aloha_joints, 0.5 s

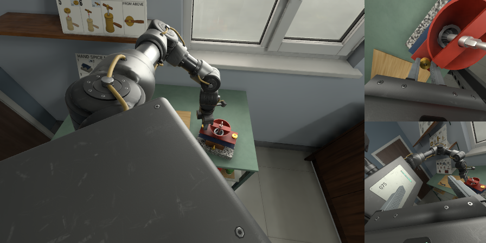R joints 49 37 -16 126 -63 42 -78, 362 -103 602, -37 93 -7, 88 32 -36, 110. L joints 73 57 -112 98 -53 -13 -76, 433 419 130, 2 -3 -100, -41 -91 2, 26. Torso joints 941. Head 60 54. Camera 87 63 828, 30 51 -81, 86 -51 0
[1.283, 0.988, -1.956, 1.703, -0.930, -0.223, -1.323, 0.23, 0.850, 0.641, -0.287, 2.191, -1.100, 0.732, -1.370, 1.00, 0.941, 1.039, 0.942]

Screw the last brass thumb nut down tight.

[1.321, 0.983, -2.021, 1.708, -0.891, -0.209, -1.578, 0.13, 0.851, 0.640, -0.287, 2.191, -1.100, 0.732, -1.369, 1.00, 0.941, 1.039, 0.942]
